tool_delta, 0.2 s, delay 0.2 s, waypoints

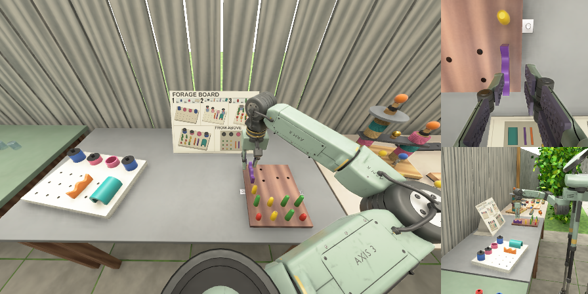R 116 456 405, 0 100 0, -100 0 2, 29. Base. Head 0 42. Camera 553, 0 67 74, 100 0 0

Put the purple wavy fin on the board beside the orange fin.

R497485512501500499500 B500500500 E501500
